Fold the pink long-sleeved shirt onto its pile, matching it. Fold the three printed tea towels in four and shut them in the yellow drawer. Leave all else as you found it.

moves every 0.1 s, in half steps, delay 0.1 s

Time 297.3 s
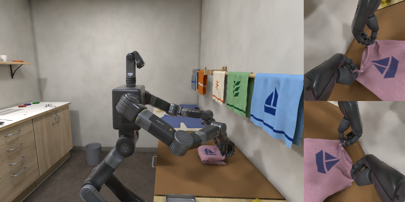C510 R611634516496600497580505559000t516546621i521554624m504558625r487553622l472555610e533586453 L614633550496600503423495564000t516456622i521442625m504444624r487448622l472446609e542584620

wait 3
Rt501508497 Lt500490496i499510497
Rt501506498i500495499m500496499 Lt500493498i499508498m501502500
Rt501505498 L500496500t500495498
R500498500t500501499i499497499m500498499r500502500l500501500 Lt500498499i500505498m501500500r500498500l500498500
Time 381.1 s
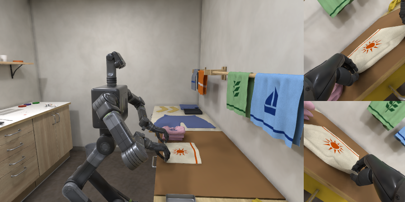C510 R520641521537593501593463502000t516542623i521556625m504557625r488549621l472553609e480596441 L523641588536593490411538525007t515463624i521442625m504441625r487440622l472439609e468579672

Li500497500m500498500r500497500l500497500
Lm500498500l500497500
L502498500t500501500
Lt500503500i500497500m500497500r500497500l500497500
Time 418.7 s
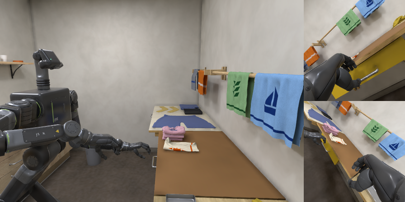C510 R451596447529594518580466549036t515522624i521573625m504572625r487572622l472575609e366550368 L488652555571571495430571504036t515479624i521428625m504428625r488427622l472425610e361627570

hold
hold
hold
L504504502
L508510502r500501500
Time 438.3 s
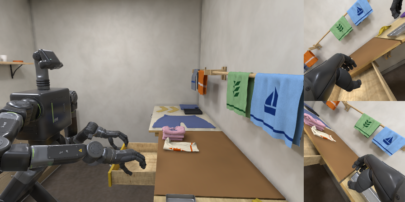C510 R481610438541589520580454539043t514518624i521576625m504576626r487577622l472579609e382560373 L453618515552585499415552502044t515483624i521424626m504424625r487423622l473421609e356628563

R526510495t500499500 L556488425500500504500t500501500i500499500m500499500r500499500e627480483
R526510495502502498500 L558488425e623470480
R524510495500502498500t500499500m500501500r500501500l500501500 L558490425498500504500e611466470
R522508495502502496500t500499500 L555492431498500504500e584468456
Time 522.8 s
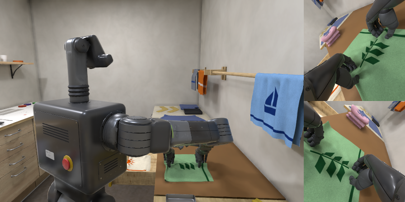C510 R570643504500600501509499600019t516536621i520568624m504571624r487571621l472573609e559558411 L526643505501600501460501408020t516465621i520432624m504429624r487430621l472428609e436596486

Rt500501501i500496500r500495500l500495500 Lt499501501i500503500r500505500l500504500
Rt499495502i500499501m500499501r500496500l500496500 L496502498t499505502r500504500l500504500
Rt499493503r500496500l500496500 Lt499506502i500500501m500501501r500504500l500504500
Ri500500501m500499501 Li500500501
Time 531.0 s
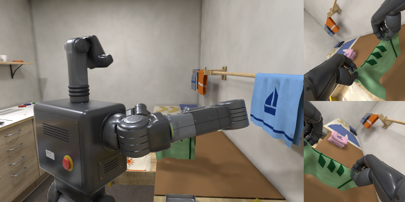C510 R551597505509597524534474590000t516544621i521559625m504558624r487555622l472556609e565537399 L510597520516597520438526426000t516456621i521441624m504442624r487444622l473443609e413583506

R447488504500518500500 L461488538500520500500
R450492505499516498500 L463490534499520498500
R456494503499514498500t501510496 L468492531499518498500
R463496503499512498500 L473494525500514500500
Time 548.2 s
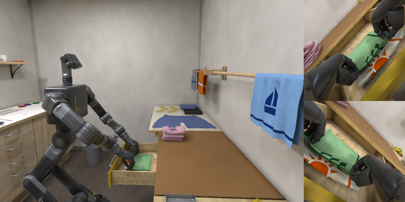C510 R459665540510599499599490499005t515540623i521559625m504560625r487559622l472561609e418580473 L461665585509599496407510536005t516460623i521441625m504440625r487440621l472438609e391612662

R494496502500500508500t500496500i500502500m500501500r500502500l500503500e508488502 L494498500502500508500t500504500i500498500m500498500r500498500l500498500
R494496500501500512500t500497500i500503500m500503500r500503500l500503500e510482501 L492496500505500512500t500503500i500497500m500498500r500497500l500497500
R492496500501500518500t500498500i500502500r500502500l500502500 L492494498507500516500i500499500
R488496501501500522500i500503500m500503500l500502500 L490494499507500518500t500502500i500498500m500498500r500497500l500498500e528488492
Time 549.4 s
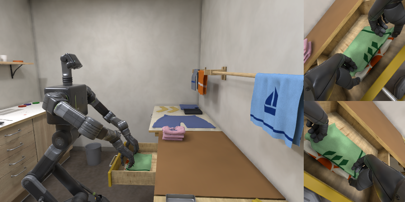C510 R454661541486599500599514499027t515526624i521568625m504568625r487568622l472570609e421572473 L457661585487599505408486536026t515474624i521433626m504433625r487432622l473430609e400608660

R500462500502500494500t500499500m500501500r500501500l500501500e501480490 L500462500498500494500i500499500
R500460498500500492500e501478490 L500460502496500492500
R500460498499500490500e501480490 L502458504495500490500
R500456496499500488500 L502454508495500488500
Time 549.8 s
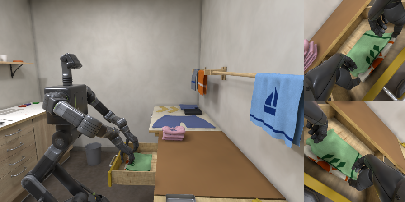C510 R455655541491600500600509499028t514525624i521569625m504569625r487569622l472571609e421569471 L457655585491600503407491537029t515475624i521431626m504431625r487431622l473429609e400607662

R502452492499500488500t501499500i500501500r500501500l500501500 L502452508495500488500t500501500i500499500m500499500r500499500l499499500
R503448488499500488500 L503448510495500490500
R503446486499498488500t500499500m500501500r500501500l500502500 L503446512495500490500l500498500
R503442484499500486500e491470476 L505442516495500488500l500499500
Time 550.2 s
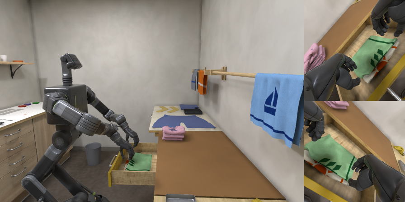C510 R456646539498600500600502499030t515525624i521569625m504569625r487570622l472571609e420566468 L459646587499600500407499537030t515476624i521431626m504431625r487430622l472428609e399605665

R503440484499500488500e491468476 L507440518495500488500
R505436480499500488500e489464475 L509436520495500488500
R505436478499500488500t500499500i500501500m500501500r500501500e484466471 L509434522495500488500t500501500i500499500m500499500r500499500l500499500
R507430476499500488500e482464469 L509430524495500488500
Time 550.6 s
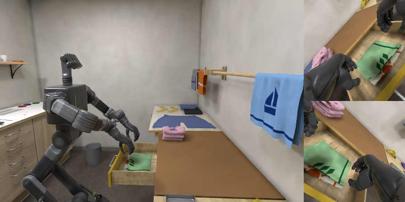C510 R457635536506600500600494499031t515524624i521570625m504570625r487570622l472573609e418560463 L460635590506600497407507537031t515476624i521430626m504430625r487430622l473427609e399602670

R505432478499500488500e482466473 L509432524497500490500
R503454486 L505454516498500494500
L502476506
R500496498 L498496500
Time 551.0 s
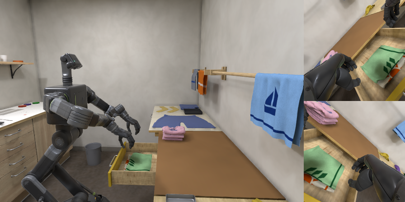C510 R458623532514599500599486499032t515523624i521571625m504571625r487571622l472573609e415554458 L462623594513599495408514536032t514477624i521429626m504429625r487429622l473427609e400597674

hold
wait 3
R500498498 L498498498
hold
hold
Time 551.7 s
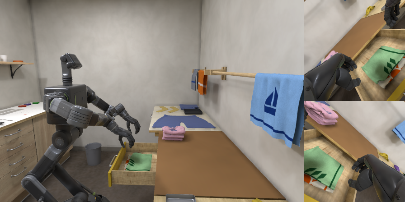C510 R459623532514599499599486499032t515523624i521571625m504571625r487571622l472573609e415554458 L462623594513599495408514536032t514477624i521429626m504429625r487429622l473427609e400597674

hold
R502486500500500498500 L504488500500500498500
R508474500t500499500 L508474500500498498500t501501500
R514458499500500496500 L514460499500498496500
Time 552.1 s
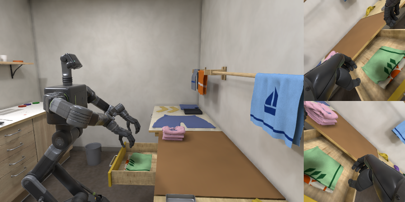C510 R459622532514599499599486499032t515523624i521571625m504571625r487571622l472573609e415553458 L463622593513599495408514536032t514477624i521429626m504429625r487429622l473427609e400597674

R516452497 L516450499500496496500
R518440499502502496500 L520440499498496496500e530480494
R522434499500502494500i500501500m500501500r500501500l501501500 L522432497498496496500i500499500m500499500r500499500l500499500e536476492
R526422499500502494500 L524424499498496494500
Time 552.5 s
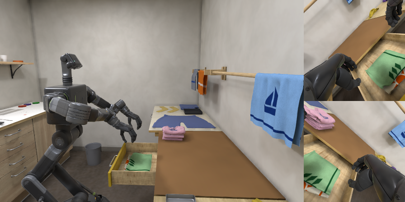C510 R463612531516599500599484498033t515523624i521571625m504571625r487571622l472573609e414549457 L466612593516599494407517534033t515478624i521429626m504429625r487429622l473427609e404595673

R528416498500500494500t500499500i500501500l500502500e496454496 L526416499498494494500t500501500i500499500
R528408498500500494500e494448494 L526408499500494494500
R526408499500500492500i500501500m500501500r500501500e496448500 L526406497500494494500i500499500m501499500r500499500l500499500
R526408497500502492500 L526408499498494494500
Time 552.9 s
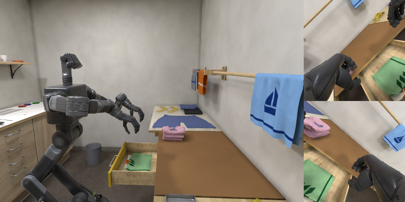C510 R468596531521598499598479498035t515522624i521572625m504572625r487572622l472575609e414541456 L472596593520598494407521531035t515478624i521428626m504428625r487428622l473426609e412589670

R526408497500502492500t500499500 L526408499498494492500t500501500m500499500
R526404499500502494500 L524404499498494492500
R524404499500502494500t500498500i500501500m500501500r500501500l500501500e494458504 L524404499498494492500t500501500i500499500m500499500r500499500l500499500
R522404499500502494500e492456502 L522406499498494494500
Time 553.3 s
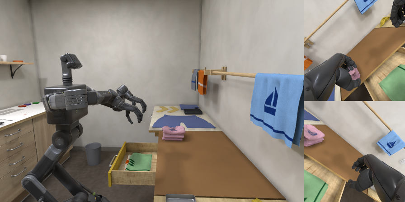C510 R474579531525597499597475497036t514521624i521572625m504573625r487573622l472575609e413533456 L477579592524597493407525527036t515479624i521428626m504427625r487427622l473425609e420582666

R520404499500500492500e492454508 L520406501498494494500t500501500
R520404499500500492500 L518404499500494494500
R518406499500500492500 L518404499498492492500
R518406499500502492500 L518404499498494492500
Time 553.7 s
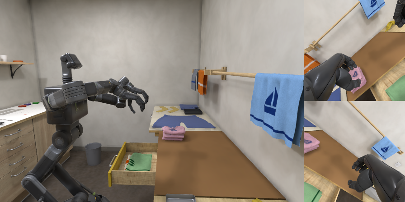C510 R478561530529596499596471496038t514520624i521573626m504574625r487574622l472576609e411524457 L482561592528596493407529522038t515480624i521427626m504427626r487426622l473424609e428573661

R516406499500502492500i500501500r500501500l500501500 L518406499498494492500t500501500i500499500m500499500r500499500l500499500
R516404499500500492500e493462512 L516404499500494492500
R516404499499500490500t501499500m500501500e493462512 L514406499499492490500
R514404499499500490500e493462514 L514404499499492490500
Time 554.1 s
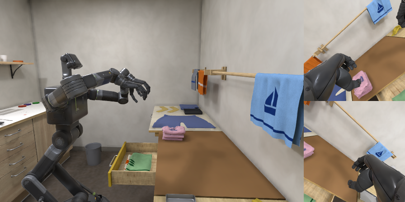C510 R482544530534594498594466496039t514520624i521574626m504574625r487575622l472576610e410518459 L486544592533594493408534518039t515480624i521426626m504426626r487425622l473423609e434562656

R514404499499500490500e495466516 L514402499499494490500
R514406499500500492500e495468516 L512406499500494492500
R514404501500500492500i500501500r500501500l500501500e497466520 L512404499499494490500t500501500i500499500m500499500r500499500l500499500
R512402501499500490500 L512404499497492490500
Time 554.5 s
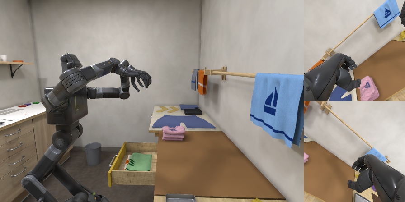C510 R486526530539592498592461496040t515519624i521574626m503574625r487575622l472576610e409511462 L489526592538592495409539514040t515480624i521426626m504426626r487425622l473423609e438550651

R510402499499500490500t500499501m501501500 L512404501497492490500
R510406499499500490500 L510404501498494492500
R510406499500502492500t500499500m500501500 L508406500500494492500
R508414500500502492500e495468526 L506412500500494492500
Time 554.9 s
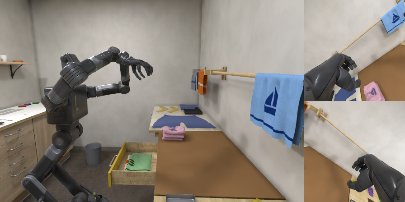C510 R488508529544590498590456496042t515518625i521575626m504575625r487576622l472577610e409505466 L492508592544590495411544509041t515481624i521425626m504425626r487424622l473423609e439537646

R506420500500500492500r500501500l500501500e493468524 L506422500500494492500t500501500l500499500
R504432500500500492500 L504432502500494492500
R502440502 L502440500500496492500
R502450502500500494500 L502450500
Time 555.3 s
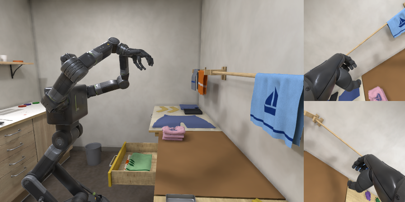C510 R490493529548588497587452496042t515518624i521575626m504576625r487576622l472578610e408499471 L493494592548588497412548506042t515482624i521425626m504425626r487424622l473422609e438526641

R502462500 L500460500498498496500
R500476500 L498476500
hold
hold
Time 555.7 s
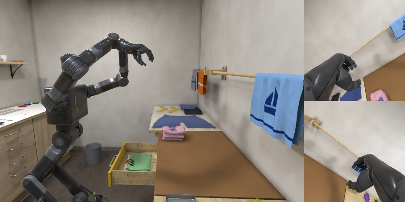C510 R491487529550587497587450496042t515518624i521575626m504576625r487576622l472578610e408497474 L494487592549587497413550505042t515482624i521425626m504425626r487424622l473422609e437521639

L498498502
hold
hold
hold
R496498502 L496498502
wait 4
B501496500
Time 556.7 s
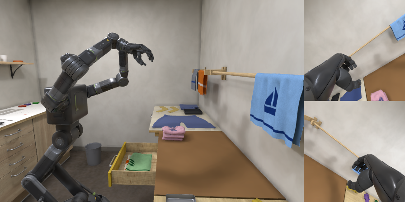C510 R491487529550587497587450496042t515518624i521575626m504576625r487576622l472578610e408497474 L494487592550587497413550505042t515482624i521425626m504425626r487424622l473422609e437521639

B502489500
B503481500
B504474499
B506466499
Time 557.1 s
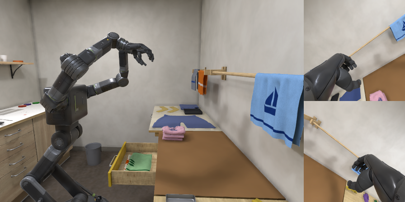C510 R491487525550587497587450496042t515518624i521575626m504576625r487576622l472578610e408497470 L495487588549587497413550504042t515482624i521425626m504425626r487424622l473422609e437521635

B507460499
B508454499
B508448499
B509443499
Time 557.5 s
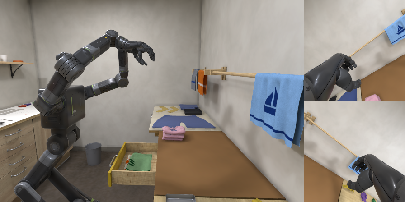C510 R493487507550587497587450496042t515518624i521575626m504576625r487576622l472578610e410497454 L497487569550587497413550505042t515482624i521425626m504425626r487424622l473422609e439521618

B510440499
B511437499
B511434499
B511433499
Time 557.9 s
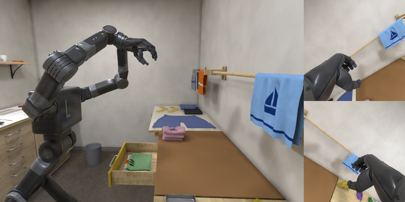C510 R496487480550587497586450495042t515518624i521575626m504576625r487576622l472578610e412497429 L500487543550587497413550505042t515482624i521425626m504425626r487424622l473422609e442521593

B511432498
B511433498
B511435499
B511438499
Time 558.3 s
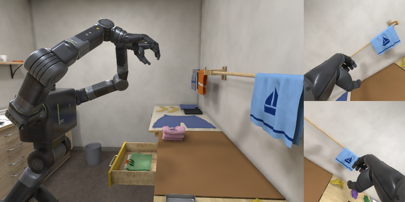C510 R499487451550587497586450495042t515518624i521575626m504576625r487576622l472578610e415497400 L503487514549587497413550506042t515482624i521425626m504425626r487424622l473422609e446521565

B510441499
B509446499
B508452499
B507458499
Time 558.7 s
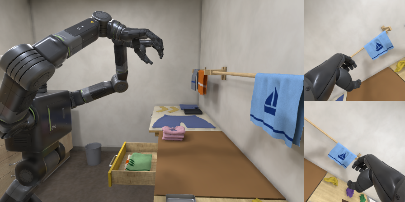C510 R501487426550587497586450495042t515518624i521575626m504576625r487576622l472578610e417497375 L505487488549587497413550506042t515482624i521425626m504425626r487424622l473422609e448521540

Lr500499500 B506463499
B505471500
B504478500
B502486500
